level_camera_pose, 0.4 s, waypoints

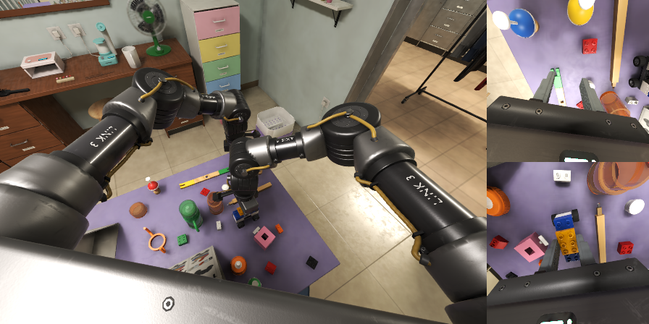R 3 653 282, 0 100 0, -45 0 90, 31. L -31 642 496, 0 100 0, 6 0 -100, 46. Base. Camera 750, 0 80 60, 100 0 0
R501663320500600500455500590031 L492660374500600500506500400046 B500500500

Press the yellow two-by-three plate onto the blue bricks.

R501664320500600500455500589000
